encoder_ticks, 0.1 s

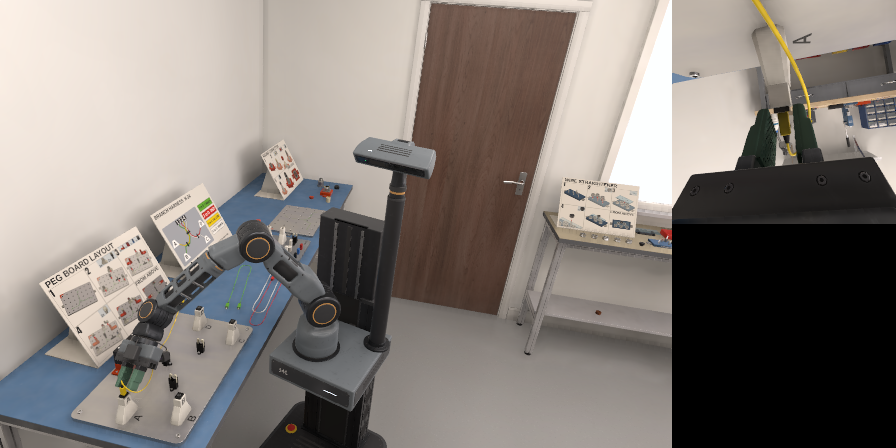R joints 42 33 99 73 43 67, 552 -282 103, 74 20 -64, -26 96 0, 21. Torso joints 466. Base. Camera 1106 553 987, -82 -40 -41, -47 88 7
2529,2428,3170,2879,2534,2814,21,466,0,0,2048

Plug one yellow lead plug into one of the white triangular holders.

2530,2428,3170,2878,2534,2815,24,466,0,0,2048
